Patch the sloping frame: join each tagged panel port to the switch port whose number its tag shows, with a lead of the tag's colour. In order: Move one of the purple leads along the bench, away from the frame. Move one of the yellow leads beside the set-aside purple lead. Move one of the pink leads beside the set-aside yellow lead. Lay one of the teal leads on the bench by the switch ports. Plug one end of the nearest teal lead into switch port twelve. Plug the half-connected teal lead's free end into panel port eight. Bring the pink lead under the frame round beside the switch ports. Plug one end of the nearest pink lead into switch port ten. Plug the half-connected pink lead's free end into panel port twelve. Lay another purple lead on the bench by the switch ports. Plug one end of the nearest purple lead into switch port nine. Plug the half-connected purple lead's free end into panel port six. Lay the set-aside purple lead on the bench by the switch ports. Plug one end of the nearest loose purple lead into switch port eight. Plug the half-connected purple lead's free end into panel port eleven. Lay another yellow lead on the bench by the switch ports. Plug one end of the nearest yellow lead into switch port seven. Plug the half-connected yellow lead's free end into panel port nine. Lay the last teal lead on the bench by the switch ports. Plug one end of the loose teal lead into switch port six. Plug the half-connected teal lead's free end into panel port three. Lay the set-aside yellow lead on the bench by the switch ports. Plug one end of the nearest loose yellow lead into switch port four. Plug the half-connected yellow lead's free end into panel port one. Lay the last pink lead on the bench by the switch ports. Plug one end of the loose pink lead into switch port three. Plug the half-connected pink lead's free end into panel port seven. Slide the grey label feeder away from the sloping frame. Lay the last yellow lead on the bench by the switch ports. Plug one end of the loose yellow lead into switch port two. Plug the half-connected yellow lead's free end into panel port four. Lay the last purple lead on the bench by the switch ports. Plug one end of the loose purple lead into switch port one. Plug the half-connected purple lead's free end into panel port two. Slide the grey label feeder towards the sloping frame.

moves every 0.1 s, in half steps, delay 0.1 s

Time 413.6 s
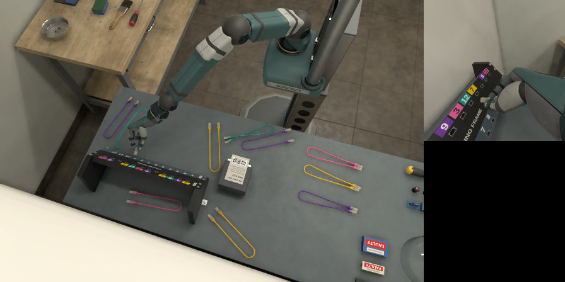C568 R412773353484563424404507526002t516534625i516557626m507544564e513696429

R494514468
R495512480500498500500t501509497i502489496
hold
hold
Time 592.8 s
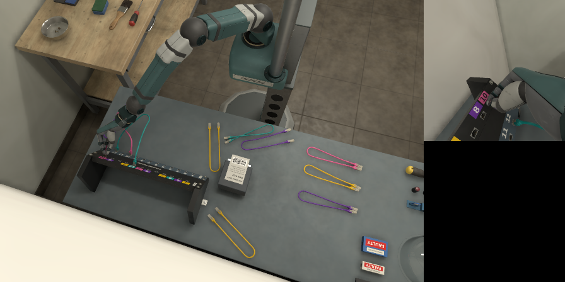C568 R379775350485556419402505522000t514540624i517550625m506543568e476701433

Rm500500506
Ri498515501m500500504
R500506500501500497500i498512500m500501503
Ri499507500m500501503
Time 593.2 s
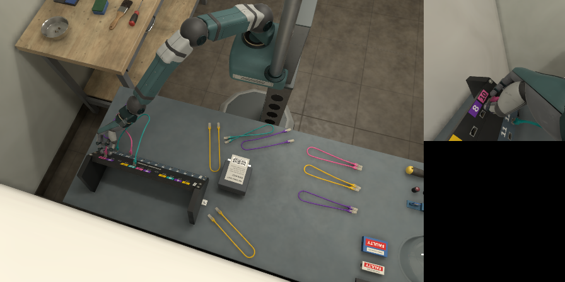C568 R379776351485556419402505522011t515529625i515566625m506543574e476701433

Ri500501500
Ri500497501
R499500498i500496500
R503494496i500497500
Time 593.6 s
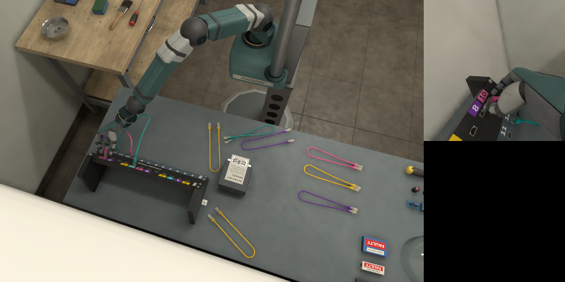C568 R379776351485557419403505522013t515528625i515569625m506543575e476701433

R505486497
R506478504
R508476512
R507476519498502501500m500500499
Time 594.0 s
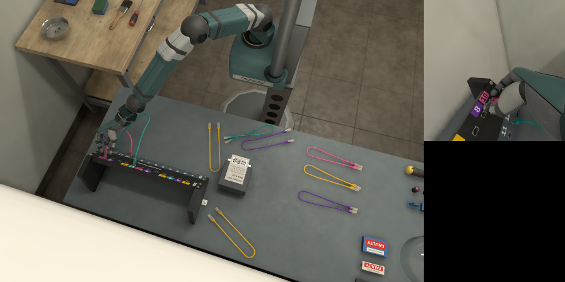C568 R380772351485557419403506522012t515528625i515566626m506544576e477699434

R504480518m500500498
R502490510
hold
hold
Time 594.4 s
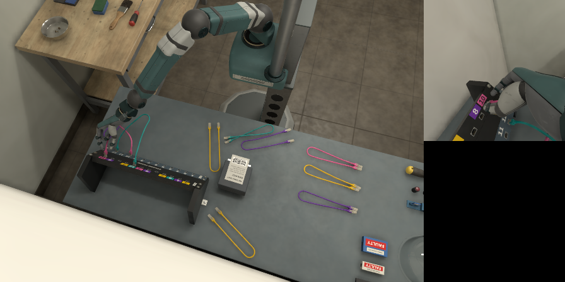C568 R381769354484556419403505523012t515528625i515566626m506544575e479694436

R495508498
R492518497
R490524498501500502500
R493524499
R496520502
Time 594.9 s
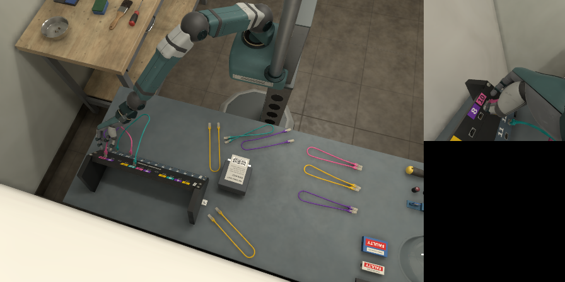C568 R380773353484557419403505523012t515528625i515566625m506544575e477697435

R499516503
hold
R501504502m500499500
Rt500506500i501495500
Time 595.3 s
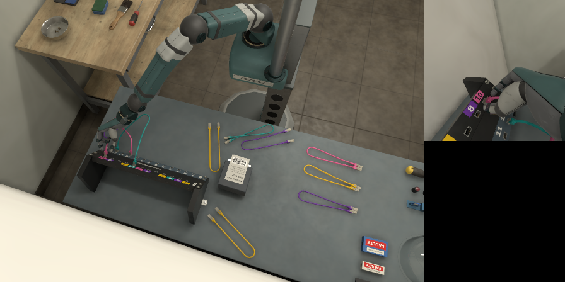C568 R379776354484556419403504523012t515528625i515566625m506544574e476699434

hold
Rt500506500i500495500
Rt500506500i500495500
Rt500506500i500499500m500501500
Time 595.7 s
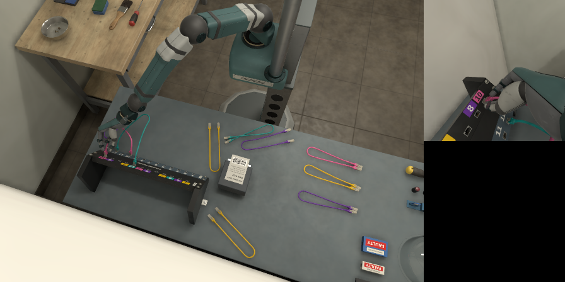C568 R379776354484557419403504523005t515532625i516562626m506543574e476699434

Rt500506500
Rt500506499
Rt500506500
Rt500506500
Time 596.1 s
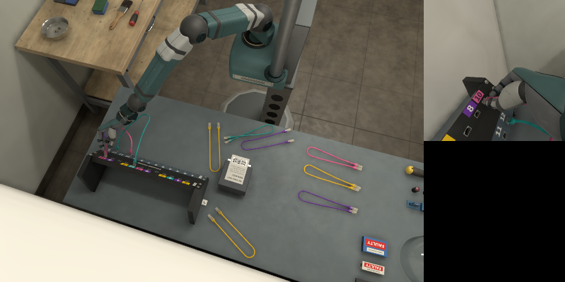C568 R379776354484557419403504523000t516539625i516561626m506544574e476699434

Rt500505498i500494498
Rt500508497i501491498m500500498
Ri501491498m500500497
Rt500508497i501491498m500500497
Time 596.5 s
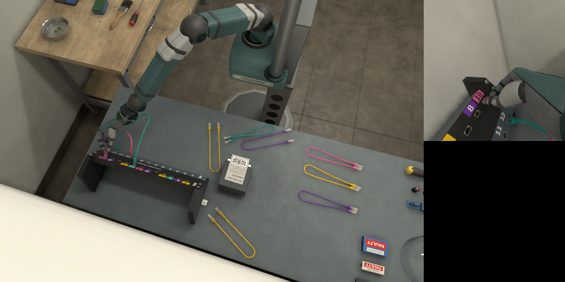C568 R379776354484557419403504523000t515542625i516560625m506544574e476699434

Rt501509497i502490497m500500497
Rt501510496i502489496m500500497
Rt501512496i502489496m500500497
Rt501513495i502488496m500500497
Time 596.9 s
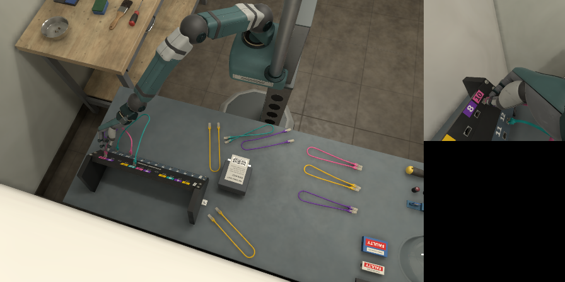C568 R379776354484557419403504523000t516542625i516558626m506544570e476699434

hold
Rm500500497
hold
R501502497
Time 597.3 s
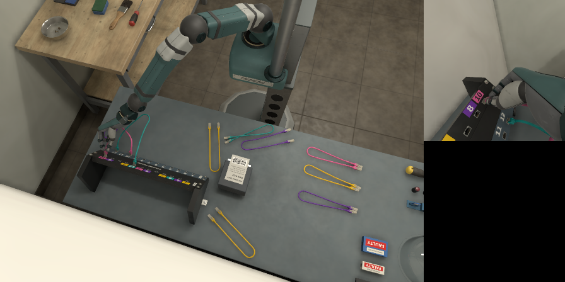C568 R379776354484556419403504523000t516542624i517558625m506544567e476699434

R500502496m500500497
R501504493
R500504491
R500506491
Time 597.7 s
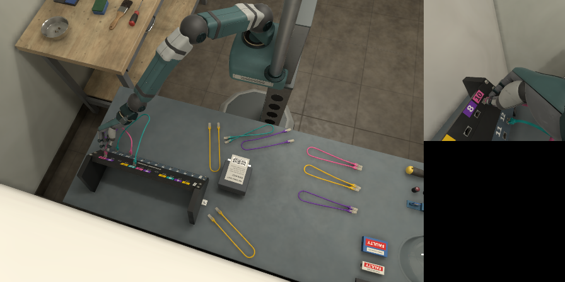C568 R379776354484556419403505523000t516542624i517558625m507545564e476699434

R499506489
R499506489
hold
R500506491
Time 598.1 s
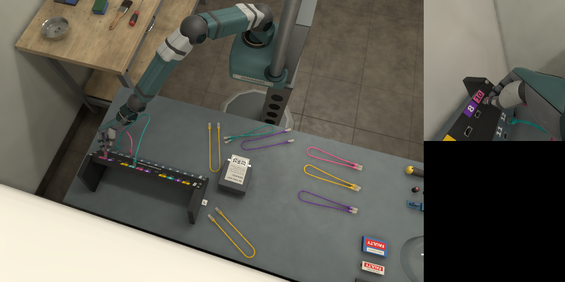C568 R379776353484556419403505523000t516542624i517558625m507545564e476700434

hold
hold
R502502495t500511496i501490496
R502498499t499503498i500495498m500500502
Rt499492500i499503500m500499507
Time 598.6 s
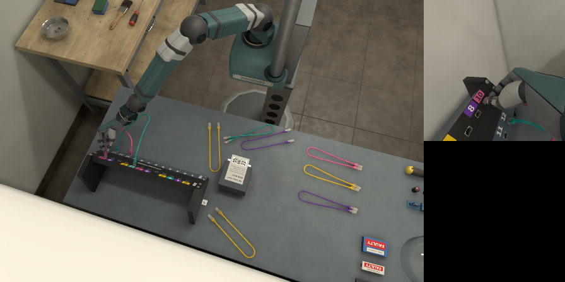C568 R379776353484556419403505522000t516542624i516558625m507545564e476700434

R501498497502500499500t499487500i499507500m500499506
R501498497505498497500t499487500i499507500m500499509
R500498496511496495500i499506500m499500507
R498498496514494493500t500497500i500502500m499501507
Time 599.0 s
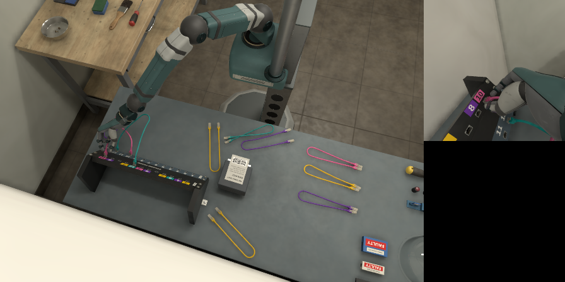C568 R379776353485559420403505522008t515530624i515564625m507543571e476699434

R499500498516494492500m499501505
R499500498516492492500
R498502496516492492500
R498500496514494493500
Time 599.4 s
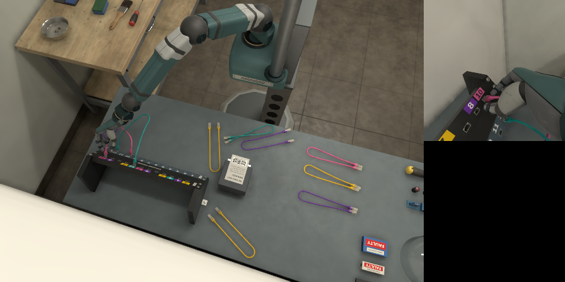C568 R380776353492569428402508518011t515529624i515566625m506543576e476700434

R499500498511496495500m500501501
hold
Rm500501500
hold
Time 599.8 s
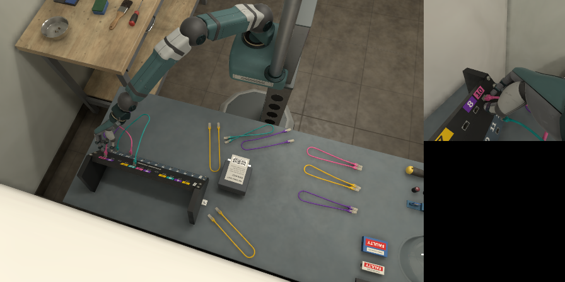C568 R380776353496573432402510516011t515529624i515565625m506544576e476701434

Rt500505500i500496500m500500499
hold
Rt500505500i500496500m500500499
Rt500505500i500501500
Rt500504500
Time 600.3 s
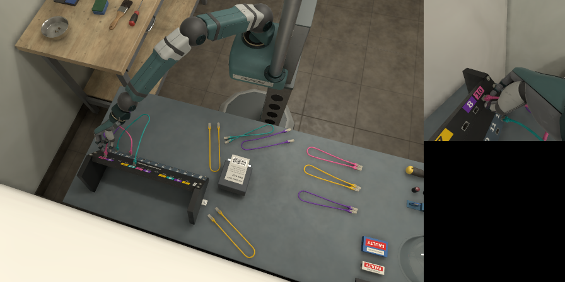C568 R379776353496573432402510516005t515534624i515563626m506544574e476701434

Rt500504500
Rt500504500
Rt500504500
Rt500504500
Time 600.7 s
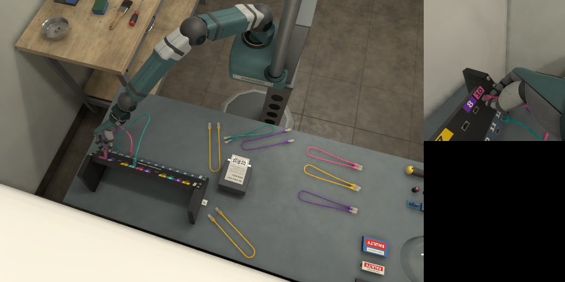C568 R379776353496573432402510516001t515538624i516564625m506544574e476701434

Rt500504500
Rt500505500
Rt500505500
Rt500503498i500497499
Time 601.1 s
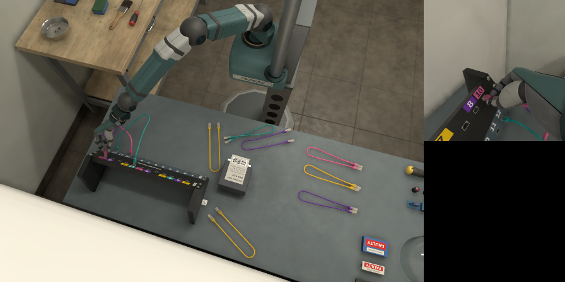C568 R379776353496573432402510516000t515542625i516564625m506544574e476701434

Rt501508497i501492498m500500498
Rt501512495i501487497m500500497
Rm500500497
Rm500500497
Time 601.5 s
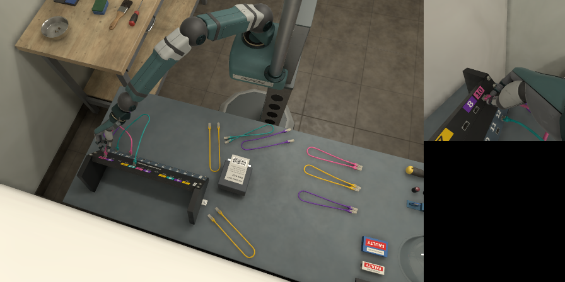C568 R379776353496573432402510516000t515543624i515562625m506544572e476701434

Ri502490497m500500497
Rt500509497i501493498m500500497
Rt500506498i500496499m500500497
Ri500496499m500500497
Rm500500497
hold
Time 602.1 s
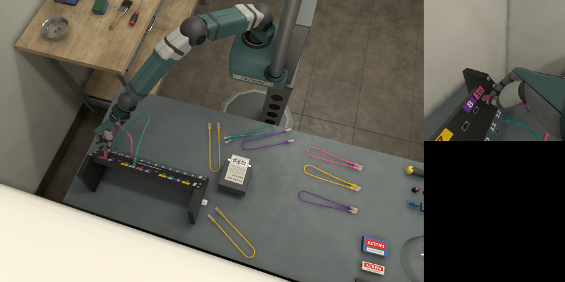C568 R379776353496573432402510516000t515543625i515562625m506544567e476701434

hold
R500502496t500507498i501495499
R501502493500498500500i501494498
R503502492t500508497m500500499
R502504490t501510497i501492498
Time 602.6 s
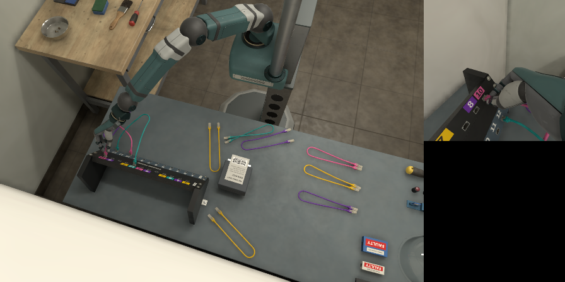C568 R379776353496573432402510516000t515543625i515561625m506544565e476701434

R501504488t501511496i502491497m500501498
R501506488t501512496i502489497
Rt501514495i502488496
Rt501516494i502487496m500500499
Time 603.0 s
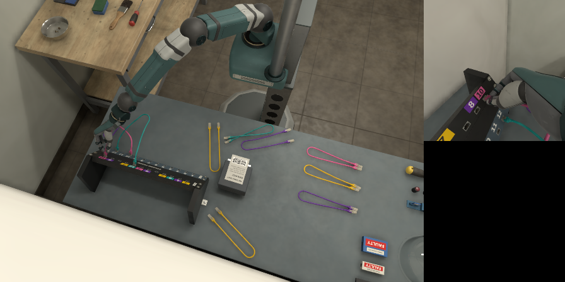C568 R379776353496573432402510516000t515543625i516561625m506545564e476702433

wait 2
R502502495i502488496
R504500498
R504500498
hold
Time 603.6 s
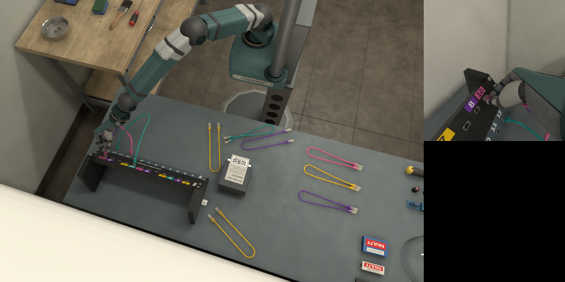C568 R380775353496573432402509516000t516543625i516560625m506545563e476701434

hold
Rt501512495i502489497m500500501
Rt500501498i501496499m500500502
R501500497t499488500i500503500m500500506
Rt499484500i499506500m500499506
Rt499484500i499507501m500499505
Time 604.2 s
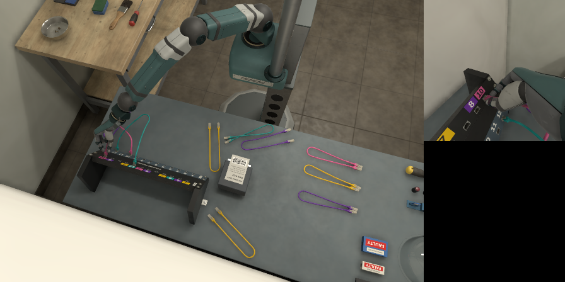C568 R380775353496573432402509516000t516540624i516561625m506545565e476701434

Rt500491500i499506501m500500504
Rt500497500i500502500m500500504
Rm500500504
R503494501i500499500m500500505
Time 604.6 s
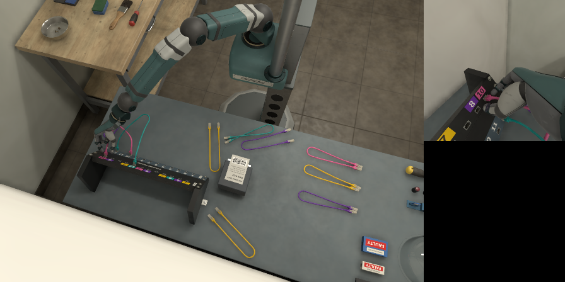C568 R380775352496573432402510516015t515526624i515568626m506544571e476701434

R504480500m500500506
R508466503
R513454505m499500502
R516454506m500500499
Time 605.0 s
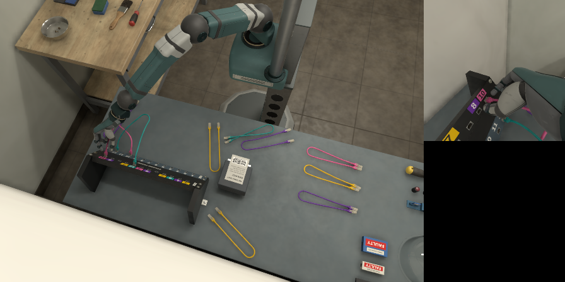C568 R381771353496573432402510516014t515527624i515567626m506544577e477698434

R513458505m500500498
R508472503m500500498
R504488500m500500498
hold
